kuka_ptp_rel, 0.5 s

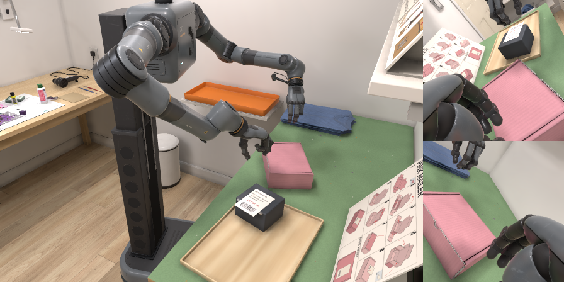R joints 23 91 -74 131 -15 -19 85, 415 -188 183, 12 11 -99, 81 56 17, 43, tips 17 17 123, 26 77 124, 6 76 125, -13 41 67. L joints 24 47 -32 102 84 -65 -49, 534 142 176, 2 -10 -100, -17 98 -10, 14, tips 17 -34 121, 25 -65 124, 6 -64 123, -13 -40 66. Torso joints 806. Base. Camera 461 -1123 741, -18 86 -49, 98 21 1

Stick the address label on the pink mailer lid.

R: PTP_REL {A1 -37.89, A2 -5.45, A3 40.66, A4 -12.39, A5 -18.91, A6 24.14, A7 6.29}
R: GRIP(43.2)
R: SET_index({index_x 0.1, index_y -1.2, index_z 0.0})
L: PTP_REL {A1 4.65, A2 -2.42, A3 -4.49, A4 -3.90, A5 -4.63, A6 -1.99, A7 2.65}
L: GRIP(24.8)
L: SET_thumb({thumb_x -1.1, thumb_y 9.3, thumb_z 3.6})
L: SET_index({index_x 0.0, index_y -2.6, index_z 1.1})
L: SET_middle({middle_x 0.0, middle_y -3.6, middle_z 2.2})
L: SET_ring({ring_x 0.0, ring_y 0.2, ring_z 0.9})
SET_base({forward -0.1, left 0.0, turn_left 0.04})
